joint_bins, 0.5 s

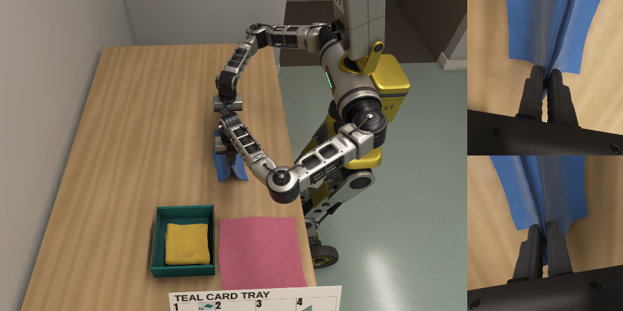R joints 73 34 -84 99 76 -89 -24, 437 -118 98, 0 0 -100, 100 -1 0, 7. L joints 75 29 -86 96 77 -88 -23, 439 91 96, 0 0 -100, -100 1 0, 7. Torso joints 434. Base. Camera 484 865 1128, -4 -61 -79, -100 7 0

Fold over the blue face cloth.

142 125 139 121 142 112 123 10 142 125 139 121 142 112 123 11 128 128 128 128
